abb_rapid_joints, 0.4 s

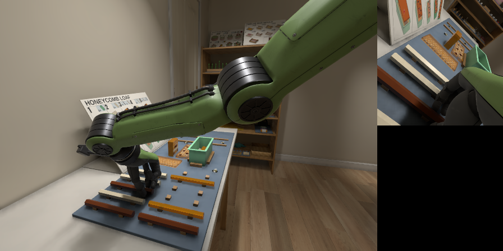R joints 25 39 44 -94 104, 358 -598 31, -12 7 -99, -66 -75 3, 20, tips 15 30 125, 24 65 126, 6 64 125, -10 40 66. Torso joints 816. Base. Camera 422 -135 330, -38 -89 -25, -92 39 -1
MoveAbsJ [24.8,38.7,43.5,-94.3,104.0], vmax, fine, tool0;
g_MoveTo 20.0;
Set_thumb [15.0,29.5,124.8];
Set_index [23.9,64.7,125.8];
Set_middle [6.1,64.4,124.9];
Set_ring [-9.9,40.2,65.8];
Set_torso [815.7];
Set_base [0.0,0.0,0.0];

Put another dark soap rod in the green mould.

MoveAbsJ [25.0,38.4,42.5,-93.2,104.2], vmax, fine, tool0;
g_MoveTo 13.0;
Set_thumb [15.0,35.5,124.8];
Set_index [23.9,58.7,125.8];
Set_middle [6.1,60.4,125.9];
Set_ring [-9.9,40.2,65.9];
Set_base [-0.3,0.0,0.0];
